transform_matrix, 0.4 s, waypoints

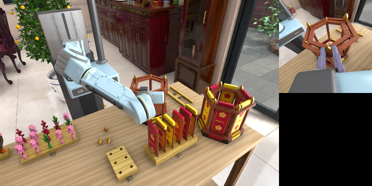R 581 173 197, -77 56 -31, 58 81 3, 15. Camera 1103 -141 615, -72 39 -57, 50 87 -4
matrix: -0.269 0.582 -0.768 0.581 0.159 0.813 0.560 0.173 0.950 0.028 -0.311 0.197; gripper: 0.015

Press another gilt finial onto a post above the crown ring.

matrix: -0.291 0.574 -0.765 0.581 0.192 0.819 0.541 0.173 0.937 0.011 -0.349 0.196; gripper: 0.030
